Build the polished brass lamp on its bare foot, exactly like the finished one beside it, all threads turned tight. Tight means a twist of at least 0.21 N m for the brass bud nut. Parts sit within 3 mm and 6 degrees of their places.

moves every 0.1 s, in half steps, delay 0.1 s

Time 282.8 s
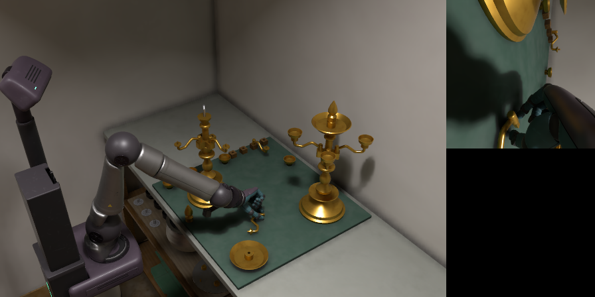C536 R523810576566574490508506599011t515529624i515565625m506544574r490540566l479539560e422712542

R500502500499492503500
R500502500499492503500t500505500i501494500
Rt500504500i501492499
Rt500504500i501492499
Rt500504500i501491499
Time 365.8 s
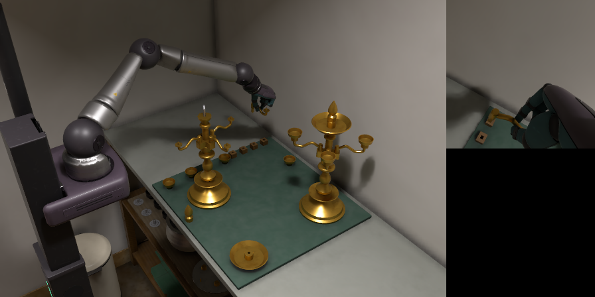C536 R528759671491599514585500553000t515536624i517556625m507544565r490543557l478542552e432677623

hold
hold
hold
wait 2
R492492490500508500500
R481486483500516500500
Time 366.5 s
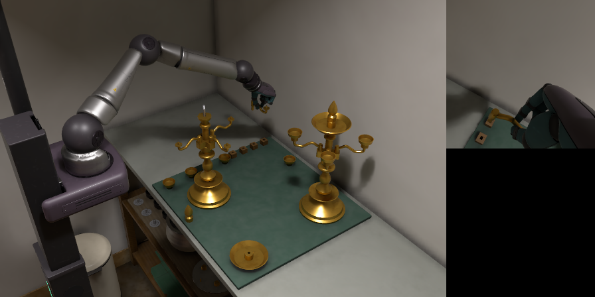C536 R528758671491599514585500553000t515536624i517556625m507544565r490543557l478542552e432675623

R467478473500528500500
R456472465500540500500
R446466456500552500500
R438462450499562498500e379496537
R435460449499568498500e368518541
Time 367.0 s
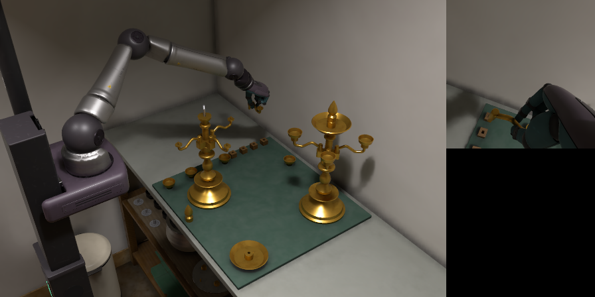C536 R522754666493598516593501536000t515536624i517556625m507544565r490543557l478542552e421670626

R433460449499572498500e366540541
R436462453500572500500e376558538
R440464456500574500500
R444464461499574498500
R446468462499576498500
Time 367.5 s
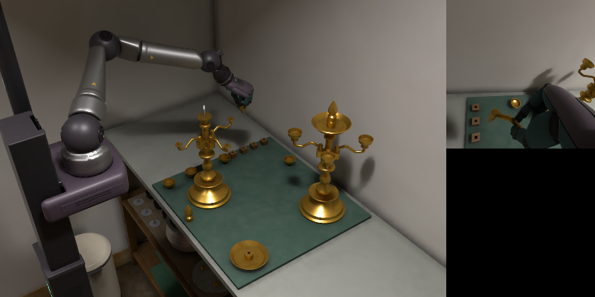C536 R510748657501598517599500489000t515536624i517556625m507544565r490543557l478542552e396676633

R449470465499576498500
R450474467497576499500e460570512
R453476470498574501500e474564509
R455480474498574501500e490552508
R457480475498574501500e505540507
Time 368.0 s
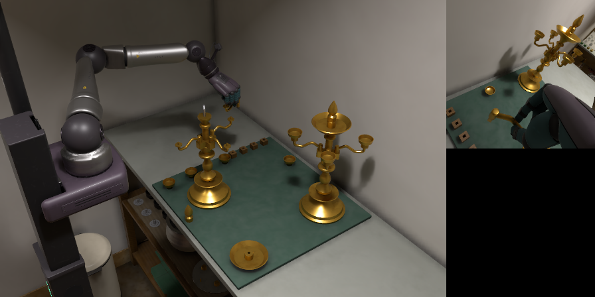C536 R500742651510598514582500443000t515536624i517556625m507544565r490543557l478542552e384689636

R458482477498574501500e510530505
R457482475498574501500e521522505
R457484475498574501500e525516504
R454484472498576501500e527512503
R454484472499576503500
